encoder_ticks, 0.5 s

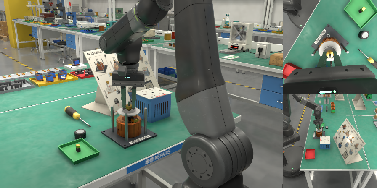R joints 37 24 94 0 62 -136, 364 -308 122, 0 0 -100, 99 17 0, 22. Torso joints 347. Base. Camera 86 553 469, 25 -91 -32, -96 -26 1
2465,2326,3115,2049,2750,498,22,347,0,0,2048

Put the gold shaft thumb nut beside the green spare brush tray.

2464,2325,3115,2048,2750,157,0,347,0,0,2048
